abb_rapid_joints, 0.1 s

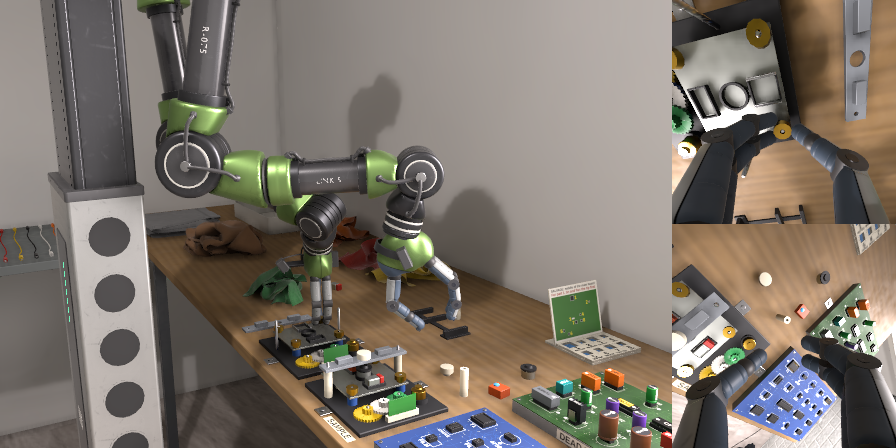R joints 31 -19 112 2 -109 2, 329 -365 948, 35 -20 -91, 76 -51 41, 37, tips 0 -28 145, 12 27 146, -12 26 146. L joints -58 0 75 -30 -101 -49, 295 -21 844, 1 -1 -100, 31 95 0, 15, tips 0 17 146, 12 -16 147, -12 -15 147. Torso joints 826. Base. Camera -282 -1184 1330, 46 86 -22, 88 -47 -2
T_ROB_R: MoveAbsJ [30.9,-18.7,111.7,2.0,-108.8,2.3], vmax, fine, tool0;
T_ROB_R: g_MoveTo 37.0;
T_ROB_R: Set_thumb [0.0,-27.5,145.3];
T_ROB_R: Set_index [11.5,26.8,146.4];
T_ROB_R: Set_middle [-11.5,26.3,146.4];
T_ROB_L: MoveAbsJ [-58.2,0.4,74.6,-30.2,-101.1,-48.7], vmax, fine, tool0;
T_ROB_L: g_MoveTo 15.0;
T_ROB_L: Set_thumb [0.0,16.8,145.7];
T_ROB_L: Set_index [11.5,-15.8,146.7];
T_ROB_L: Set_middle [-11.5,-15.0,147.2];
Set_torso [825.7];
Set_base [0.0,0.0,0.0];

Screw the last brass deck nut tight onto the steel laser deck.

T_ROB_R: MoveAbsJ [30.9,-18.7,111.8,2.0,-108.8,2.3], vmax, fine, tool0;
T_ROB_R: g_MoveTo 36.8;
T_ROB_R: Set_thumb [0.0,-27.6,145.1];
T_ROB_R: Set_index [11.5,27.1,146.6];
T_ROB_R: Set_middle [-11.5,26.9,146.5];
T_ROB_L: MoveAbsJ [-58.0,0.9,74.1,-29.8,-102.0,-48.3], vmax, fine, tool0;
T_ROB_L: g_MoveTo 0.0;
T_ROB_L: Set_thumb [0.0,14.3,145.2];
T_ROB_L: Set_index [11.5,-10.8,146.7];
T_ROB_L: Set_middle [-11.5,-11.9,146.7];
